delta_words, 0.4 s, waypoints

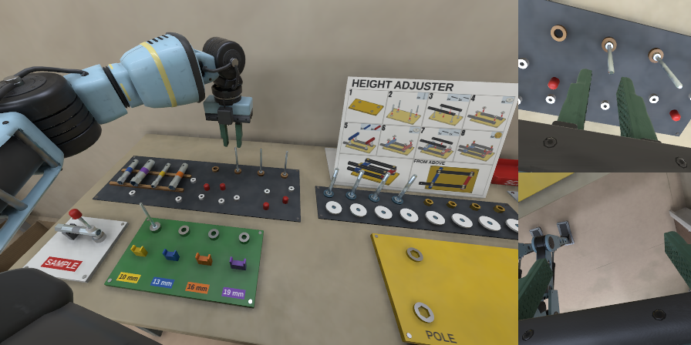R 533 144 -64, 0 100 0, 95 0 -32, 110. L -74 317 470, 0 100 -1, 99 0 -13, 26. Base. Head 18 43. Camera 1241, 0 68 74, 100 0 0

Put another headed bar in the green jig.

R right 0 L right 5 down 3 away 5 tipaway 0 B500500500 E499500
